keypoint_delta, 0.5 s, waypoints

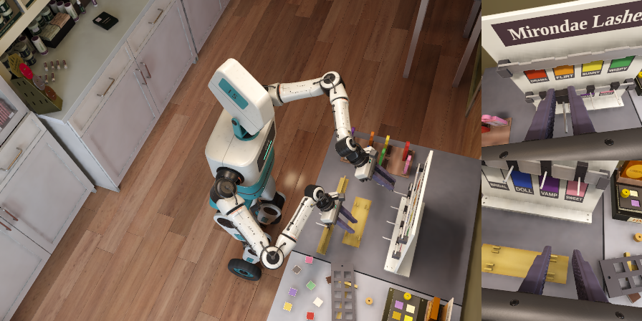R 237 1751 776, 59 77 -22, -36 0 -93, 36. L 383 1571 865, 68 68 -26, -37 1 -93, 21. Base. Camera 1897, -11 83 54, 99 13 0

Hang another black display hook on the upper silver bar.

R409561556505496497505495497 L555454471503498504498498493 B500500500
